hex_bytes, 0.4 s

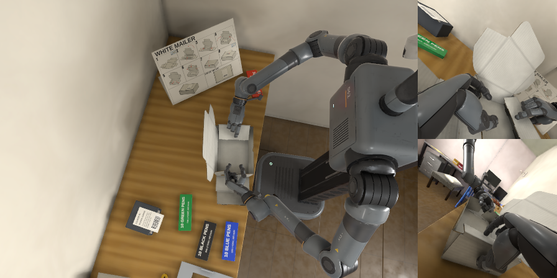R 120 1249 483, -10 95 -30, -27 -31 -91, 28, tips 16 16 124, 26 79 125, 6 44 70, -13 41 62. L 110 1236 294, 7 21 98, 99 -16 -4, 21, tips 18 -19 123, 26 -69 124, 6 -44 70, -13 -41 62. Base. Camera 1309, -1 94 33, 100 1 0

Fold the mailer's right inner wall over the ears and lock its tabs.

800800800800800800DEF7FF8077F57FF7FA7FD8007FF7D580280D7E483F8097D879B80A828AD17FC83B8018027D480480080181880180981A800800800
